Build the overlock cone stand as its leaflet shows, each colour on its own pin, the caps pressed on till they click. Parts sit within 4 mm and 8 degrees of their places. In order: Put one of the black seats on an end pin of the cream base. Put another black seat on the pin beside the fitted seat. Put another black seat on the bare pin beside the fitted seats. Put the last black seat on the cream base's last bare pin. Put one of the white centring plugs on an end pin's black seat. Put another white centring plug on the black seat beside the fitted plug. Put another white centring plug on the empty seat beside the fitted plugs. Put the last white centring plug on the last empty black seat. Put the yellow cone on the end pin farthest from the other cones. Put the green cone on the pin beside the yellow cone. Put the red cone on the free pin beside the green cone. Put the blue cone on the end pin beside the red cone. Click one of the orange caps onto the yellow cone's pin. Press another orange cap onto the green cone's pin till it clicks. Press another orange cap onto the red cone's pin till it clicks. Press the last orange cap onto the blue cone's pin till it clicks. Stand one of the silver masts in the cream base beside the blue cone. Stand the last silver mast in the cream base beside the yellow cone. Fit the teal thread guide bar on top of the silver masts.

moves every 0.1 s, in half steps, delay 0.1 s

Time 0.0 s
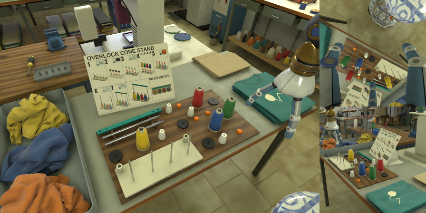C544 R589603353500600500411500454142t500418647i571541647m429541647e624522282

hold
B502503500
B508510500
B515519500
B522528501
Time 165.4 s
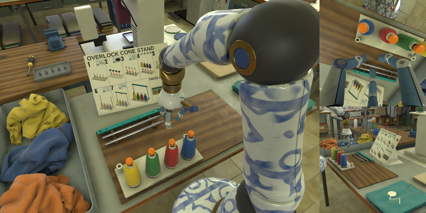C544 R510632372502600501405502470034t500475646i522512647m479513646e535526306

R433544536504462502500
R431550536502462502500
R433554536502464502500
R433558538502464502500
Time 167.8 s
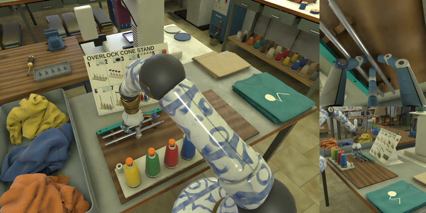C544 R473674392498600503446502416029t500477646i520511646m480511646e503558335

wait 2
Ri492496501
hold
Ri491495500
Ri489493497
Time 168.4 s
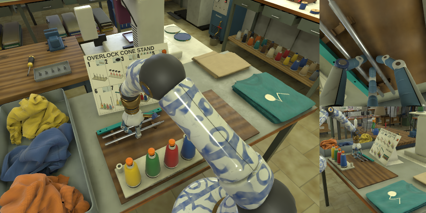C544 R473674392498600503446502416026t500477647i514508648m480511647e503558335

Ri491494497
Ri487492494
Ri486492492
Rm501501500
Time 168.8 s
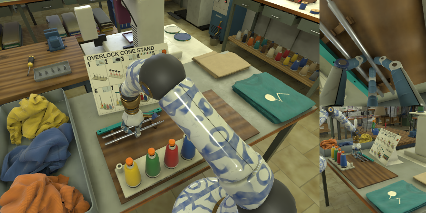C544 R473674391498600503446502416023t500476647i510505647m479511647e503558335

Rt500502499
Rm502501500
hold
hold
R504470500502502498500
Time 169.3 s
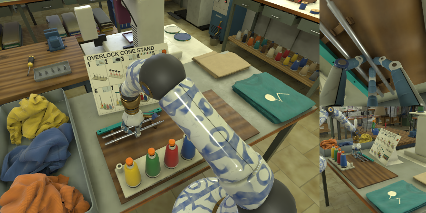C544 R473674391498600503446502416022t500476647i509505647m479511647e503558335

R510444497503504492500
R523442492508508481500
R533452489510510471500e471486444
R539460489511512465500
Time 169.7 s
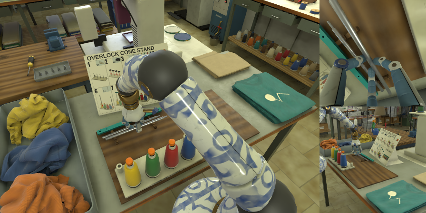C544 R477664391507599507443510418022t500476647i508505646m477509647e503553330

R539464489511514465500
R539468489509514465500
R541470489509514463500
R541470489509514461500i490493493
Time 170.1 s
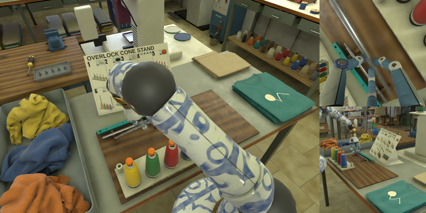C544 R486656388532594513440530426022t500476647i507505646m477509647e497553320

R541468489509514461500
R539468491507512463500
R539470491505512463500
R541470491505514461500
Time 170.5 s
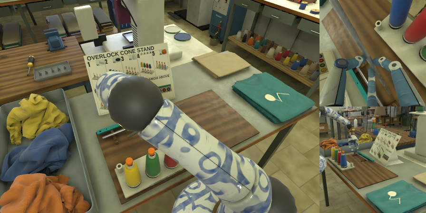C544 R495649386556581514444550434022t500476647i507505646m477509647e491557314

R541470491505514461500e471538490
R541470491503514462500e473540494
R541470491503514464500e478538498
R541470491501514464500
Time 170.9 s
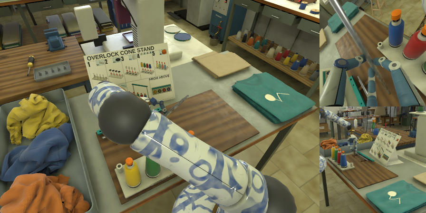C544 R505643384577563509453566441022t500476647i507505646m477509647e486564312

R541470491501512462500
R542472493499512462500
R543472490499514464500
R543472490499514464500
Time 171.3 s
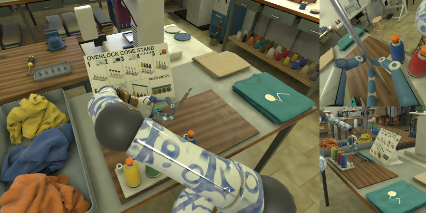C544 R514636382592540502467577445022t500476647i507505646m477509647e482571313

R543470490497514462500
R541472491495512464500
R542472493495512464500
R536476493498512470500
